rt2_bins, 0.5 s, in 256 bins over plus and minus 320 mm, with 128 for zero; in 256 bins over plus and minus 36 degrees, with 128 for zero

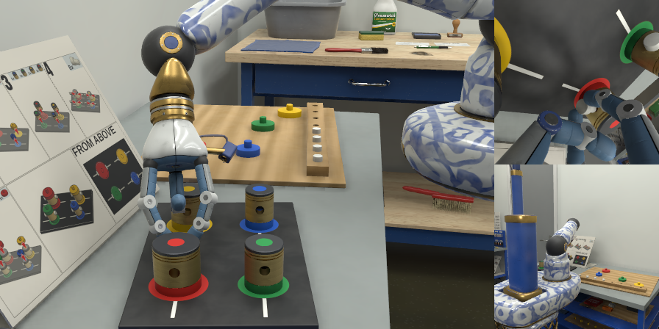R 532 450 50, -19 49 -85, -28 80 52, 26, tips 0 29 102, 14 10 148, -15 7 148. Base. Camera 314 1125 399, 18 -92 -34, -98 -19 0

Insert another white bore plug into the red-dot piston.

0 127 130 127 131 130 131 236 128 128 128 128 128 128 128 128 128 128 128 128
